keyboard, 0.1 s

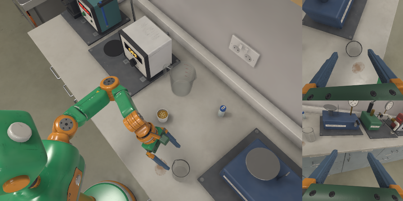R -139 800 -155, 84 50 22, 33 -13 -94, 80. L 11 913 261, 51 82 -26, -46 1 -89, 80. Camera 1107, -6 88 47, 100 7 0

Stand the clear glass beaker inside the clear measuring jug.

L> d1 f1 s1
